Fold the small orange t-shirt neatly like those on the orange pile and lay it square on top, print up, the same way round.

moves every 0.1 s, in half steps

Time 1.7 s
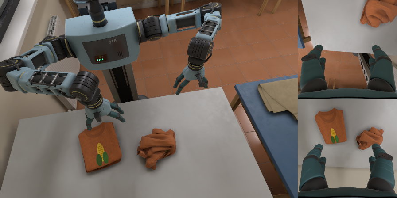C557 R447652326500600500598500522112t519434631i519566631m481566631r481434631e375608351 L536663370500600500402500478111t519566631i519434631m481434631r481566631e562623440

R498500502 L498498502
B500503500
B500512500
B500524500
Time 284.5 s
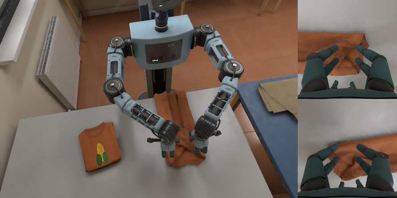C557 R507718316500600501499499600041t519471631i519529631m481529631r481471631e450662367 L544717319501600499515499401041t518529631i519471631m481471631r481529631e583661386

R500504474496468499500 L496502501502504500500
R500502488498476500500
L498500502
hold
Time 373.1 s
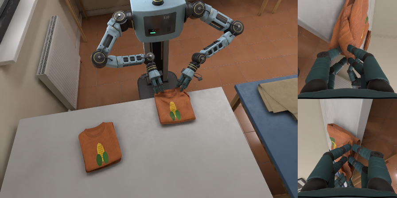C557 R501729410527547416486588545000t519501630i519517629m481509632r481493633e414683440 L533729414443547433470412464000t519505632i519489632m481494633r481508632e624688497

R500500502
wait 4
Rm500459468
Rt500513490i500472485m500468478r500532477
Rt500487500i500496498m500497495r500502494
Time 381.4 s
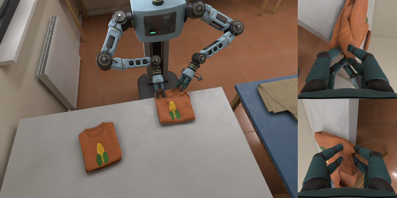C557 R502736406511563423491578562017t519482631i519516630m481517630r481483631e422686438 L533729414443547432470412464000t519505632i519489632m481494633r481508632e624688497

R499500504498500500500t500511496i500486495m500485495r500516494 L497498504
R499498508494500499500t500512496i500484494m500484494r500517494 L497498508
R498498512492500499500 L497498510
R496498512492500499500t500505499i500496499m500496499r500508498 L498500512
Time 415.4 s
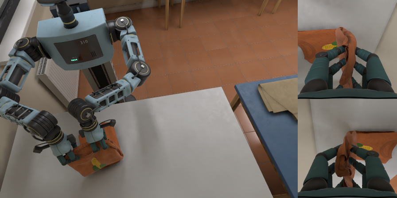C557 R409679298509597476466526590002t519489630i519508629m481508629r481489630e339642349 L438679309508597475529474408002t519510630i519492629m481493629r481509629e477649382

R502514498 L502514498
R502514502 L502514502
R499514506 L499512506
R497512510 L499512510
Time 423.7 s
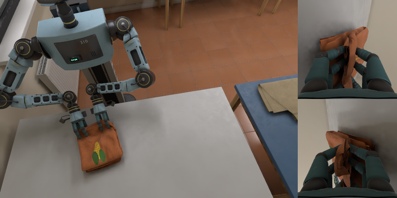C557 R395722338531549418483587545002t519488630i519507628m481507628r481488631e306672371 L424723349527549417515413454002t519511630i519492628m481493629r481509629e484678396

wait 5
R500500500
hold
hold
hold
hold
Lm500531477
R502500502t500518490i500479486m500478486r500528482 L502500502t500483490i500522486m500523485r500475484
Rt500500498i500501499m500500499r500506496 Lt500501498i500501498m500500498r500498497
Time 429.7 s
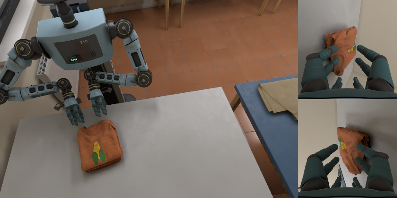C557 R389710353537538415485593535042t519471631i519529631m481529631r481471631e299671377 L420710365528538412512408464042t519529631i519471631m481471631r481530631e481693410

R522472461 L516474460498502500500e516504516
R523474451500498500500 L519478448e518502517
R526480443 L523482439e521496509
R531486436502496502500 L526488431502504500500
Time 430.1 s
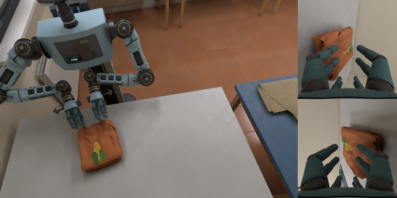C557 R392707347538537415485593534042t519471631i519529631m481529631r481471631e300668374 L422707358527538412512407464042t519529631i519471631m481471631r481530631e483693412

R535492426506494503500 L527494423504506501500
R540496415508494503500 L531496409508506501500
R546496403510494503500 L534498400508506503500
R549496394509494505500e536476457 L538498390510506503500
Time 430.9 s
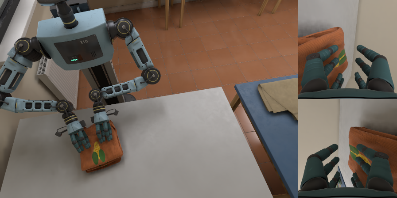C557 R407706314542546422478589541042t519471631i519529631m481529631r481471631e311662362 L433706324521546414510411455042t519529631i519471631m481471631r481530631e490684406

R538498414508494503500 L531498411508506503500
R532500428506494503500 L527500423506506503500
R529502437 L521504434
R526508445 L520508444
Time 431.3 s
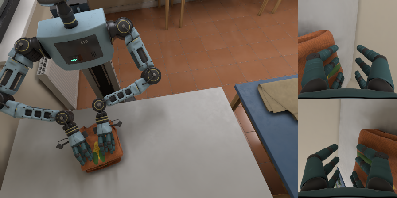C557 R413707302543549425475587543042t519471631i519529631m481529631r481471631e317660358 L437706312518549415510413452042t519529631i519471631m481471631r481530631e490681402

R523512453500498500500 L517512452
R517514464500498500500 L513514461500502500500
R512516473 L510516471
R506518485 L506518485500502500500
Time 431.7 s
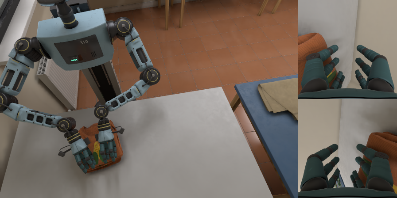C557 R417709294544550425475587543042t519471631i519529631m481529631r481471631e322660356 L440709303517550415510413451042t519529631i519471631m481471631r481530631e488680400

R503520494 L503518494
R500522500 L500522500
R500524502 L500524502
R500526502 L500526502
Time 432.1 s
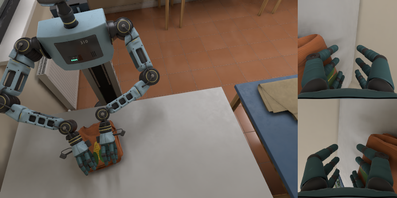C557 R417712293544550425475587543042t519471631i519529631m481529631r481471631e323662357 L440712302517550415509413451042t519529631i519471631m481471631r481530631e488680400

R502526502 L502526502
R500524502 L500524502
R500520502 L500520502
R500516502 L500516502
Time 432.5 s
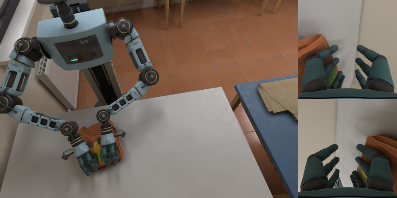C557 R417716293544550425475587543042t519471631i519529631m481529631r481471631e324664357 L440716302517550415509413451042t519529631i519471631m481471631r481530631e487682401

R500512502 L502512502
hold
Li500500501
Rm500501500
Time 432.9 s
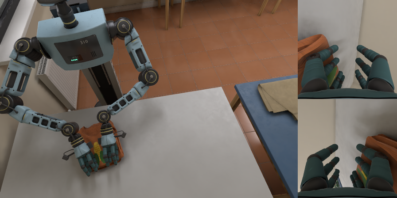C557 R417718293544550425475587543042t519471631i519529631m481528631r481471631e324665357 L440718302517550415509413451042t519529631i519471631m481471631r481530631e487682401

L500500502
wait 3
R500496502 L500496502
R500492502 L500492502
R500484502m500501500 L500484502i500499499
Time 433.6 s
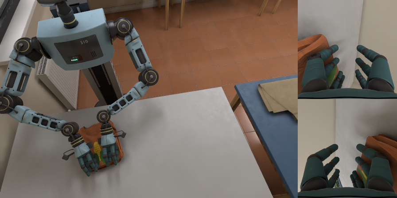C557 R417718293544550425475587543042t519471631i519529631m481529631r481471631e324665357 L440718302517550415509413451042t519529631i519471632m481471631r481530631e487682401

R499478504 L502478502
R499474504m500501500 L502474502
R499470504 L501470504
R500470502 L499470504
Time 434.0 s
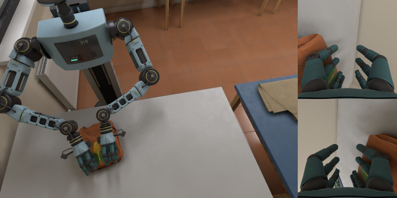C557 R417714293544550425475587543042t519471631i519529631m481529631r481471631e323663357 L440714302517550415509413451042t519529631i519470631m481471631r481530631e488681401

R499472504500498500500m500499500 L497470504i500501500
R499474508 L497474508500502500500
R498474514500496500500 L494476513
R495476522 L491478521500504500500
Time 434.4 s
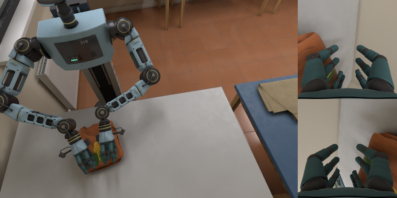C557 R417710294545550426474587543042t519471631i519529631m481529631r481471631e322661357 L440710303516550415509413451042t519529631i519471631m481471631r481530631e489680400

R494478527500496500500 L488478525500504500500
R494482527500496500500 L490482525500504500500
R495486523500496500500 L491486521500504500500
hold
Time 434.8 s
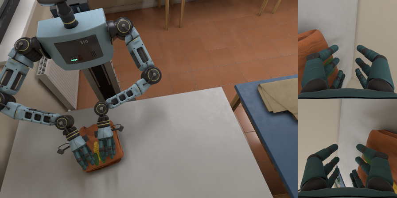C557 R415707298547550427473587542042t519471631i519529631m481529631r481471631e319660357 L438707307514550415508414450042t519529631i519471631m481471631r481530631e490680401

L497496508
hold
hold
R495502522498498500500 L493500521498502500500
R489504539 L485504536
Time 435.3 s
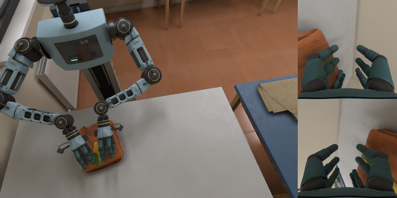C557 R415707299547550427473587542042t519471631i519529631m481529631r481471631e318659358 L437707308513550415508413450042t519529631i519471631m481471631r481530631e491680402

R487506551500496500500 L481506548500504500500
R487508553500496500500 L479508550500504500500
R488510543500496500500 L484510542500504500500
R491512533500496500500 L488512531500504500500
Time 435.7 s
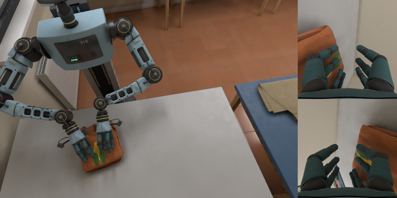C557 R413708307549550428472587541042t519471631i519529631m481529631r481471631e314661360 L434708315512550414506413451042t519529631i519471631m481471631r481530631e492682404

R495514522 L493514519
R498516512 L496516512
R499520508 L497520508
R499522506 L499524506
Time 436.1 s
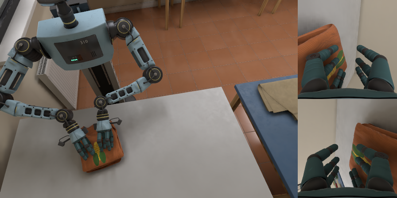C557 R412711309549550429472587541042t519471631i519529631m481529631r481471631e313662361 L433711317511550414506413450042t519529631i519471631m481471631r481530631e492683406

R499526504 L499526504
R499526504 L500526502
R500526502 L500524502
R499522504 L499522504
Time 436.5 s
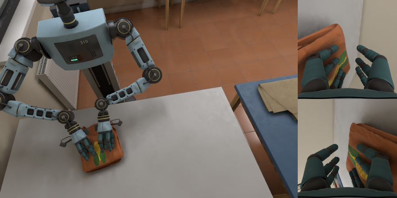C557 R412715309549550429472587541042t519471631i519529631m481529631r481471631e314664362 L433715317511550414506413450042t519529631i519471631m481471631r481530631e491684406

R500518502 L499518504
R500512502 L500514502
Rm500501500
Li500499501
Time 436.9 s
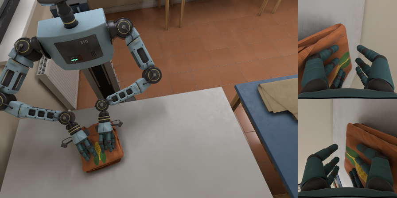C557 R412717310549550429472587541042t519471631i519529631m481528631r481471631e314665362 L433718318511550414506413450041t519529631i519472631m481471631r481530631e491685407

hold
hold
R500496502 L502496502m500499500
R500492502 L502490502i500499500
R500484502 L502482502
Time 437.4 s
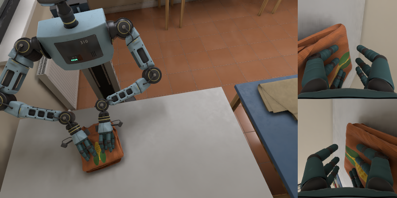C557 R412717310549550429472587541042t519471631i519529631m481529631r481471631e314665362 L433717318511550414506413450042t519529631i519471631m481471631r481530631e491685407

R500476502m500501500 L500476502
R500470502 L500472502m500499500
R502468502 L499468504
R501468504 L499468504
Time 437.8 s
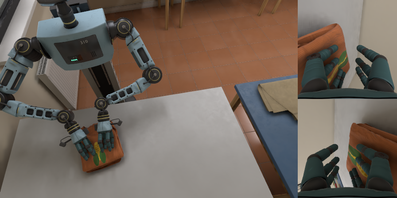C557 R412713310549550429472587541042t519471631i519529631m481529631r481471631e313663361 L433713318511550414506413450042t519529631i519471631m481471631r481530631e492684406

R499470506 L499470506
R492474517500504500500 L498474518500496500500
R481478532500508500500 L493480535500490500500
R471484548500512500500 L490484557500486500500
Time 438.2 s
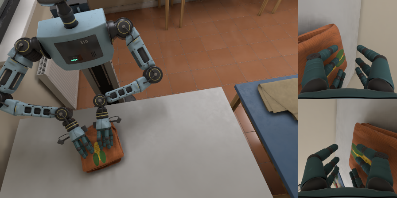C557 R411709312548550428472587542042t519471631i519529631m481529631r481471631e311662362 L433709320512550414507414450042t519529631i519470631m481471631r481530631e492683406

R461488561500514500500 L486488571498486500500
R461492565500514500500e477502517 L484492574498486500500
R461498565500514500500e479504517 L484498574500488500500
R465504562500512500500e482506516 L484504570500488500500
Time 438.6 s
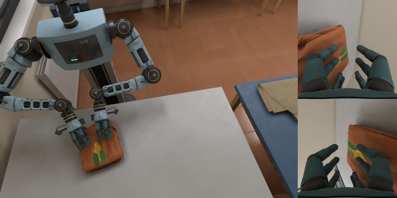C557 R406708320543550425475587543042t519471631i519529631m481529631r481471631e307662365 L431708330518550415510413451042t519529631i519470631m481471631r481530631e490686408

R467508560500512500500 L485508567500488500500
R475510551500512500500 L486510555500488500500
R480512540500510500500 L488512543500490500500
R488514527 L492514527500492500500
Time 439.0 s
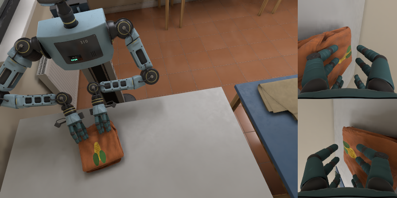C557 R400709329538550422479587545042t519471631i519529631m481529631r481471631e305664367 L428709340524550416513413452042t519529631i519470631m481471631r481530631e488689410

R494516515 L496516516
R497520508 L499520508
R499522504 L501522504
R499524504 L501524504
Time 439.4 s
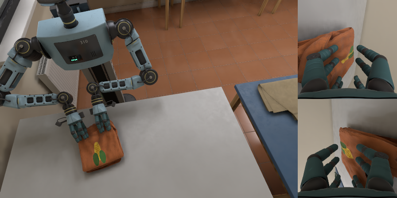C557 R399712331537550422479587545042t519471631i519529631m481529631r481471631e305666368 L428712342525550417514413452042t519529631i519470631m481471631r481530631e486691411

R499524504 L499524504
R501524504 L499524504
R501522504 L499522504
R502516502 L502518502
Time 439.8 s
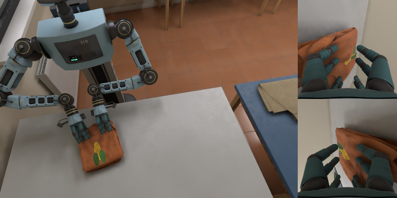C557 R399716331537550422479587545042t519471631i519529631m481529631r481471631e306667368 L428716342525550417514413452042t519529631i519471631m481471631r481530631e486691412

R500512502 L502512502
hold
Li500501500
hold
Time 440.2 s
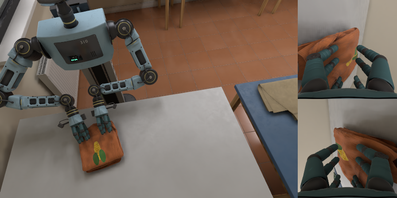C557 R399718331537550422479587545042t519471631i519529631m481529631r481471631e306668368 L428718342525550417514413452041t519529631i519472631m481471631r481530631e486692412

L500500502
R500494502 L500496502i500499500
R502488502 L500488502m500501500
R502478502 L500480502
R502472502 L499472504i500499499
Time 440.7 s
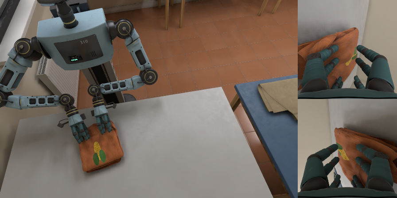C557 R399717331537550422479587546042t519471631i519529631m481529631r481471631e306667368 L428717342525550417514413452041t519529631i519471631m481471631r481530631e486691412

R500466502 L499466504i500499500
R499466504 L501464504
R499470504 L502470502
R500476502 L500476502
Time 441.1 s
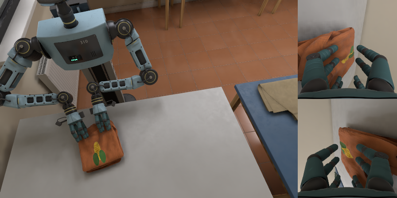C557 R399712332537550422479587546042t519471631i519529631m481529631r481471631e305666368 L428712343525550417514413452042t519529631i519470631m481471631r481530631e486691411

hold
Li500501500
R502496502 L502496502
hold
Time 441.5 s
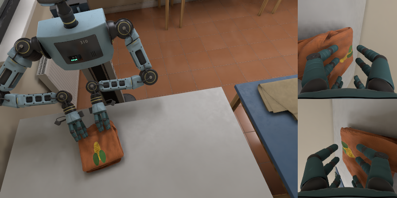C557 R399710331537550422479587545042t519471631i519529631m481529631r481471631e305665368 L428710343525550417514413452042t519529631i519471631m481471631r481530631e486690410

hold
hold
B499500500
B492501500
B478503500
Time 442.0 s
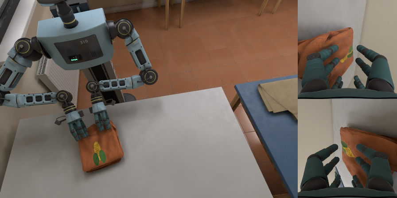C557 R399710333537550422479586546042t519471631i519529631m481529631r481471631e305665369 L427710344525550417514414452042t519529631i519471631m481471631r481530631e486690412

B463504500
B452505500
B445507500
B443507500
